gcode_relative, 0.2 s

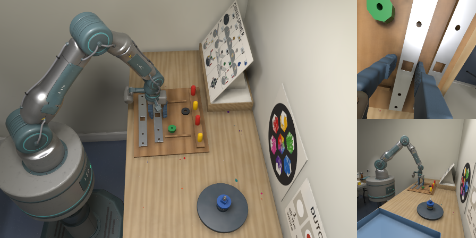R 433 289 20, -5 -1 -100, -100 -8 5, 46. Base. Camera 547 -657 1260, 0 60 -80, 100 0 0

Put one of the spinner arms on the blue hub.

G91 G1 X1.0 Y0.0 Z1.0 A0.0 B0.0 C0.0 S5.8
